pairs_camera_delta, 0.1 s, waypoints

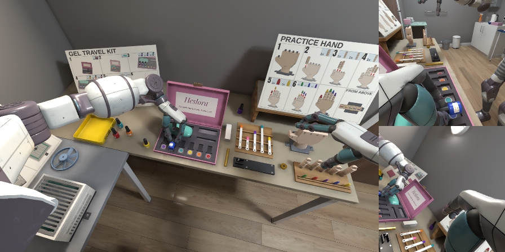R 389 57 562, -20 23 95, -44 -89 13, 119, tips 21 -14 152, 30 130 154, 6 130 155. L -71 57 821, -9 91 39, -98 -15 11, 1, tips 21 -42 153, 24 -73 155, 9 -56 79. Base. Head 13 54. Camera 742, 0 -58 -81

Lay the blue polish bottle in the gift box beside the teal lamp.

R: position x=+0 y=+0 z=-1 thumb thumb_x=+0 thumb_y=+0 thumb_z=+0 index index_x=+0 index_y=+0 index_z=+0 middle middle_x=+0 middle_y=+0 middle_z=+0 | L: position x=-1 y=+5 z=+4 rotation rx=+0.1 ry=+0.1 rz=+0.2 grip=-1 thumb thumb_x=+1 thumb_y=-10 thumb_z=-3 index index_x=+2 index_y=+10 index_z=-3 middle middle_x=+0 middle_y=+1 middle_z=+1 | base forward=-1 left=-1 turn_left=+0.0 | head pan=+0.0 tilt=-0.2
